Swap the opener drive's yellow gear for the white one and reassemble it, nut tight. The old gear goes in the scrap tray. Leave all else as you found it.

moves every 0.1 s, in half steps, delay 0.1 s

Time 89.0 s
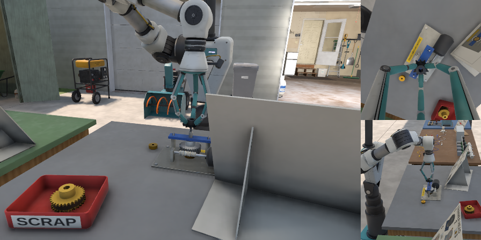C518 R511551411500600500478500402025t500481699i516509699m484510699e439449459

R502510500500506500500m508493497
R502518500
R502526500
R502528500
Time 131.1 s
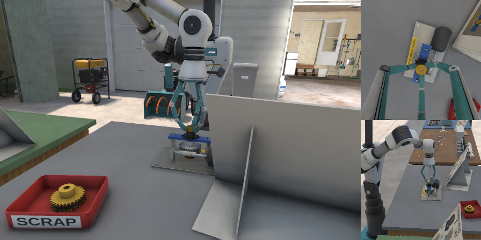C518 R511557411500600500454500411026t500481698i518508699m486512698e443445459

R504496502500516500500i473491490m515479491e504492504
R504496502500516500500
R506496502500516500500
R506496502500516500500t501517495i472492490m515478491
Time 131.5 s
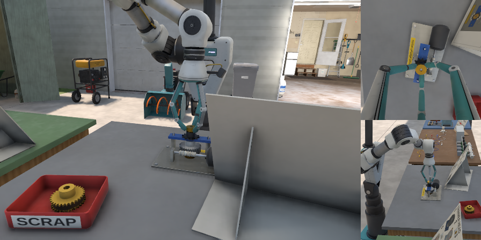C518 R511557411500600500447500415026t500481698i518508699m486512698e444444460

R502498502500500500500
hold
R502498502t501517495i472493490m514477491
hold
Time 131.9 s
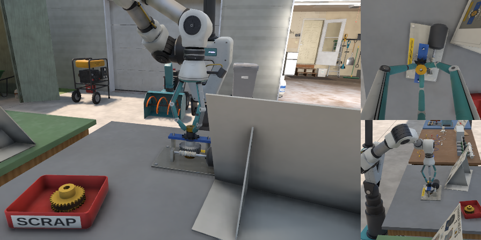C518 R511557411500600500444500417026t500481699i518508699m485511698e445443460

hold
Rt501516495i476492491m516485492
Rt500507498i488497497m506491497
Rt500499500i500500501m499500500
Ri501500500
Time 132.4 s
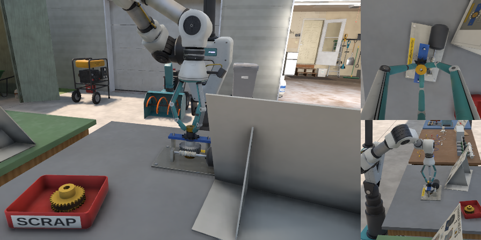C518 R511557411500600500446500416026t500481699i518509699m485511698e444444460

Rt500498500i501501499m498500500
Rt500498500i501501499m498500500
Rt500498500
hold
Ri500501500
R502486500t500493500i506504500m493503500
R502470500i506505501m492503501
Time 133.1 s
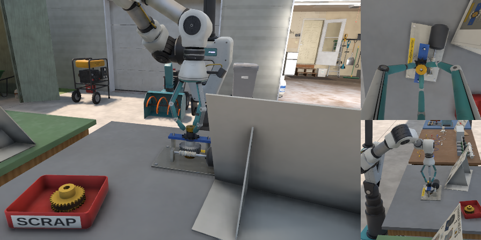C518 R511557411500600500445500417033t500477699i521510699m482512698e444444460

R502442502t500494501m493503501
R502418508
R499398520e483464545
R496388536m499500500e481456557
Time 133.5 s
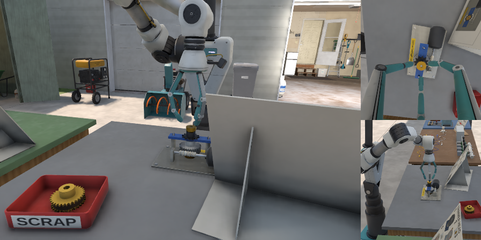C518 R511550412500600500445500417049t500469700i527515700m474516699e443441462

R493392554
R488404567
R488426567
R489446557
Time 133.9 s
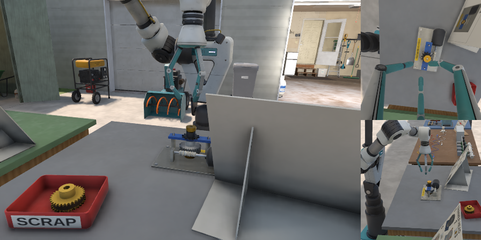C518 R509532420500600499445500416049t500469700i527515700m473516699e440434472

R494468540
R497482522
hold
hold
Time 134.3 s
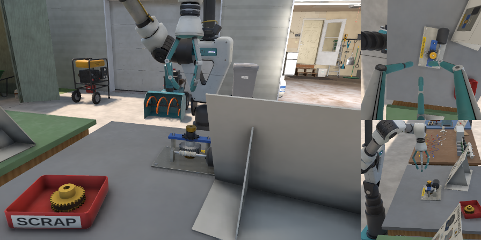C518 R507527426500600500445500417049t500469700i527515700m473516699e436432478

R504498502
hold
hold
hold
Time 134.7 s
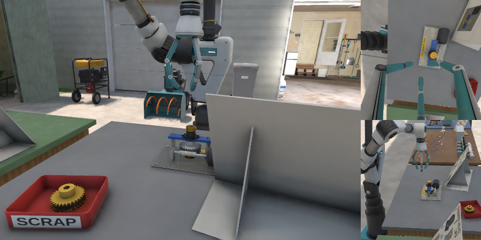C518 R507527426500600500445500417049t500469700i527515700m473516699e436432479

hold
hold
hold
hold
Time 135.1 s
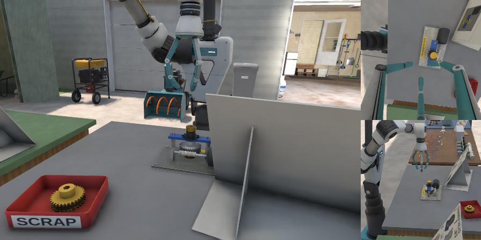C518 R507527426500600500445500417049t500469700i527515700m473516699e436432479

done
